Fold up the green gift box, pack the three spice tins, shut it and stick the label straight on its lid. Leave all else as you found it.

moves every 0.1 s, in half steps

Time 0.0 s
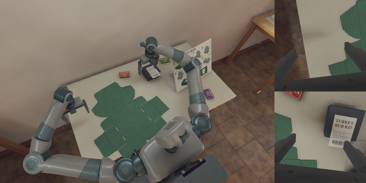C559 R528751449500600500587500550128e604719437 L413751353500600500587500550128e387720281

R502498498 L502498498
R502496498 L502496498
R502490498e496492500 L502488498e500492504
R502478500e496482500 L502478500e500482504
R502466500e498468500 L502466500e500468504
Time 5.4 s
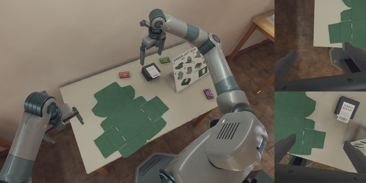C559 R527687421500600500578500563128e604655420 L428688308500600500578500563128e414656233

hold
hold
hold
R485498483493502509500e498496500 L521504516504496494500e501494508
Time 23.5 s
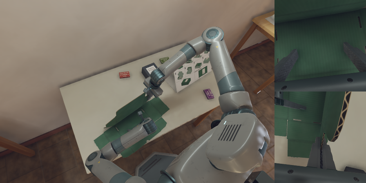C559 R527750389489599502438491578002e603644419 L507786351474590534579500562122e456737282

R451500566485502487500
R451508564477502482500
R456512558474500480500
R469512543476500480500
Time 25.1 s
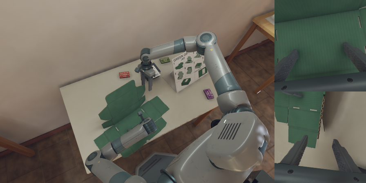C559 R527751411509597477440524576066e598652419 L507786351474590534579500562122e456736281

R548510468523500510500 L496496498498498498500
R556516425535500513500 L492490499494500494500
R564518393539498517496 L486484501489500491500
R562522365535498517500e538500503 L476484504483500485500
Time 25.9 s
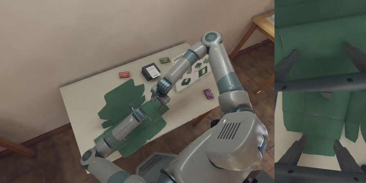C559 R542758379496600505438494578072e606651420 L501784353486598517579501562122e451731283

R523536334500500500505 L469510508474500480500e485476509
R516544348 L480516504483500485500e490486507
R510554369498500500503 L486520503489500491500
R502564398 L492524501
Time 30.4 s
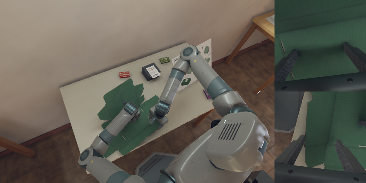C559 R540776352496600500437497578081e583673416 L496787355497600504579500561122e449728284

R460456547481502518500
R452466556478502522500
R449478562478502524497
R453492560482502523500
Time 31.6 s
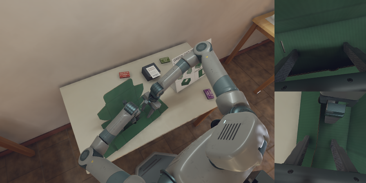C559 R525778371479596482438502578057e601669420 L496787355497600504579500561122e449728284

hold
hold
R496510506
R506492494
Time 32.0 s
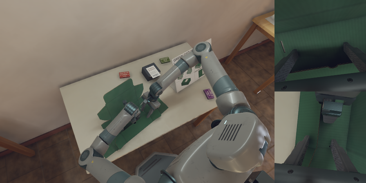C559 R524779372480596481438503578057e600669420 L496787355496600504579500561122e449728284

R517474481
R527462466
R535460457504500502508
R538468453
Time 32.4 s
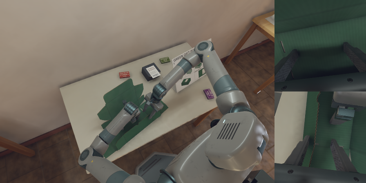C559 R528774367479596483438500578064e603668420 L496787355497600504579500561122e449728284

R541480455502500500513
R545492454500500500500
R553500460498500502490
R564502473e552510502
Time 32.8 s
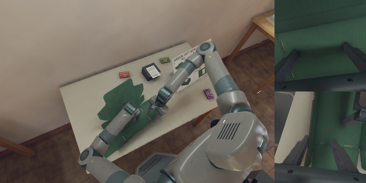C559 R535773360479596483438500579059e607669420 L496787355497600504579500561122e449728284

R571500488498500502497
R572498498498500502500
R560498503
R540498503
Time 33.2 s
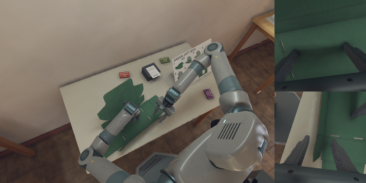C559 R546772360477596483438500579057e618670420 L496787355497600504579500561122e449728284

R520498500498500500500
hold
hold
hold
hold
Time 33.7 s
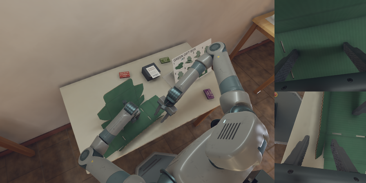C559 R548772360477596482438500579057e622670420 L496787355497600504579500561122e449728284

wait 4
R509522511500498500500
R516544527500496500504e534534493
R514558551500494500500e538532493
R499556568500496500497
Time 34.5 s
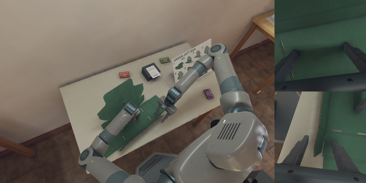C559 R549777364478596481437501578061e625673420 L496787355497600504579500561122e449728284

R474534582
R452514582502498500497
R425494568
R410484549502500500500
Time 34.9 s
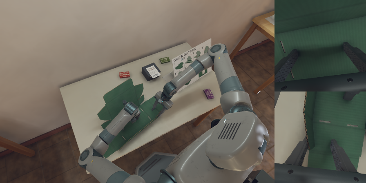C559 R544782376478596481436501577056e623672420 L496787355497600504579500561122e449728284

R409482521
R424484498500502500494
R446492476e438502499
R463496457500500502483e450508498
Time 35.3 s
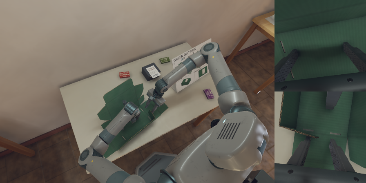C559 R531779378478596481436501577050e612671420 L496787355497600504579500561122e449728284

R476504426
R484508399500500500474
R489514390500500500500
R490516402500500500495
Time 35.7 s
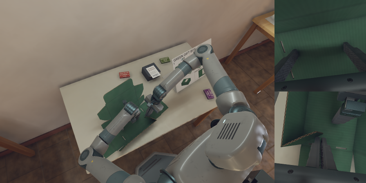C559 R528780366478596481436500577004e604675420 L496787355497600504579500561122e449728284

R495514432
R499506466
R507498513498502502500
R516490555496506504500
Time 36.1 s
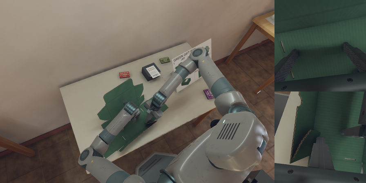C559 R527782358478596481436500577000e600679419 L496787355497600504579500561122e449728284

R526488600494524506500e595470511
R534490630495544508500e625474508
R537494638493564511500
R534500634493578511500
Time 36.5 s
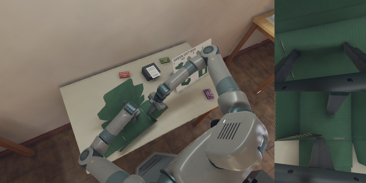C559 R531781373472594482447500585000e617675420 L496787355497600504579500561122e449728284

R530504626493586511500
R526506622495588510500
R509508622497580508500
R489508621496568506500e525518492
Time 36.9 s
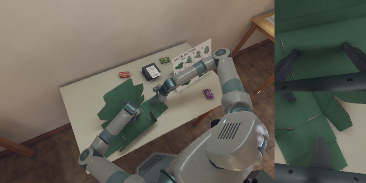C559 R536782395461592496496503600000e635680417 L496787355497600504579500561122e449728284

R459508614498546504500e476504504
R434510599e441500511
R413506567
R408506533
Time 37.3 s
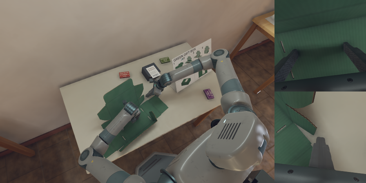C559 R527784412459591502516504599000e629680418 L496787355497600504579500561122e449728284

R429502495
R463500467
R505498439
R532494417
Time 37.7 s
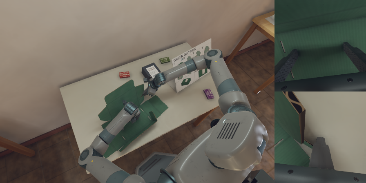C559 R520784412459591503516504599000e622682419 L496787355497600504579500561122e449728284

R543496410500496500500
R537498413502490502500e528512494
R523498414506470506500
R513496413515448509500
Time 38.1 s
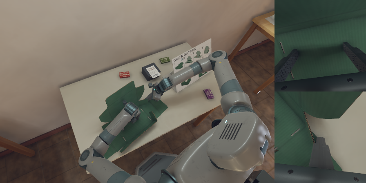C559 R527781399457590503512503599000e629683418 L497787354497600504579500561122e449728283

R504496417517438509500
R494496428519436509500
R481494435519434511500
R471496436519430511500e453478510
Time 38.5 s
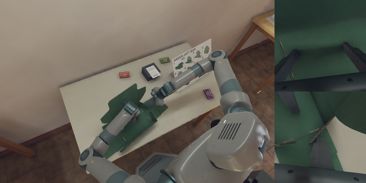C559 R526781387453588496478493597000e628682418 L497787354497600503579500561122e449728284

R449500438517432511500e427478512
R429506443515442509500e402484510
R417510460511460507500e394494504
R418512476
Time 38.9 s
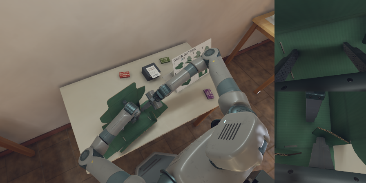C559 R517781379451586487448483584000e616680419 L497787354497600503579500561122e449728284

R439508491
hold
hold
hold
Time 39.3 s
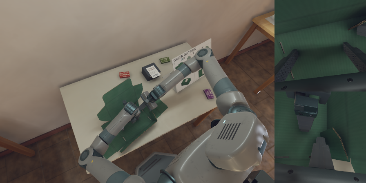C559 R510783378451586486445482582000e608680419 L497787354497600503579500561122e449728284

hold
R526494504500498500500
R555488510
R584480524500496500500
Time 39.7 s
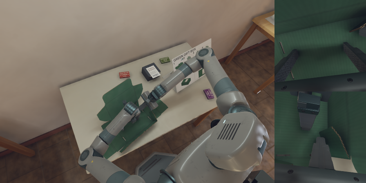C559 R512782378451586486445482581000e611679419 L497787354497600503579500561122e449728284

R595474531500496502510
R583474534500498500507
R569478533500504498500
R561482535495522492504
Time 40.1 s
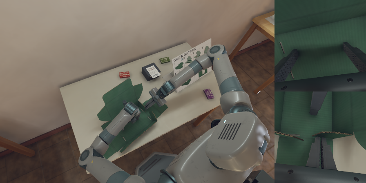C559 R526778383450586486444481581004e625673420 L497787354497600503579500561122e449728284

R561484537491542485515
R557490536486560479500e542498493
R548496528482572473511
R542502523482578471500
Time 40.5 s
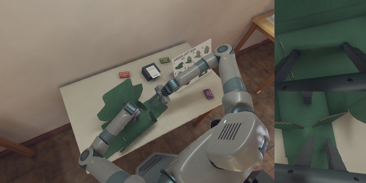C559 R534776389454589492462489592030e633672419 L497787354497600503579500561122e449728284

R538502519482580471510
R538502519482580469500
R538502519482580469511
R537502517482580469500e478502504
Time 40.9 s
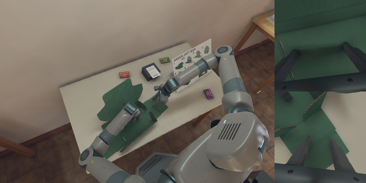C559 R541777393469595500510503599051e633674418 L497787354497600503579500561122e449728284

R537502515482580471511e474496504
R539502513482580471500
R537502513482580471511
R535506513484572473500
